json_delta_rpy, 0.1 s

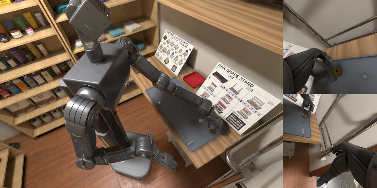R 381 -200 137, 0 0 -100, 100 0 0, 81, tips 13 -10 103, 18 89 104, 3 90 105, -11 90 102, -24 88 86. L 645 94 53, 0 0 -100, -98 21 0, 37, tips 13 -15 104, 20 -64 105, 5 -64 105, -9 -34 56, -18 -33 50. Base. Camera 399 -407 925, -26 60 -75, 96 27 -11

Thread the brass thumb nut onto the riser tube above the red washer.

{"left": {"position": {"x": 0.0, "y": -0.5, "z": -9.2}}}
